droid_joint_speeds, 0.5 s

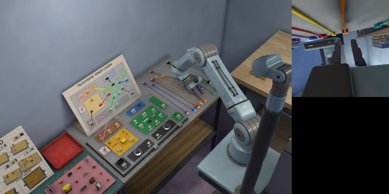R joints 20 61 4 83 -50 106 -42, 475 -182 42, -78 1 -62, 0 -100 -1, 24. Torso joints 573. Base. Camera -267 877 1343, 53 -46 -71, -71 -70 -7

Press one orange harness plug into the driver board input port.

[0.05, 0.01, 0.04, 0.11, 0.02, -0.14, 0.10, 0.66, 0.001, 0.000, 0.000, 0.000]
